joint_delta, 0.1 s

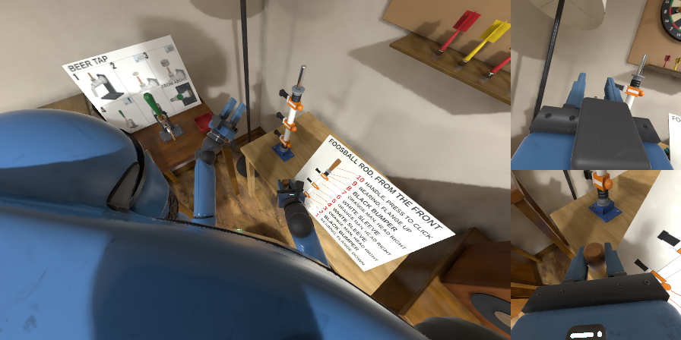R joints -44 -19 126 -17 -50 -161, 413 37 77, 76 42 -50, 48 -88 0, 33. L joints 26 -10 121 109 -37 -84, 525 294 308, 86 -21 47, -29 -95 12, 37. Torso joints 523. Base. Camera 90 27 731, 44 20 -87, 41 -91 0

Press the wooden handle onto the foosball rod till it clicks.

R500504515505482493490 B500500500
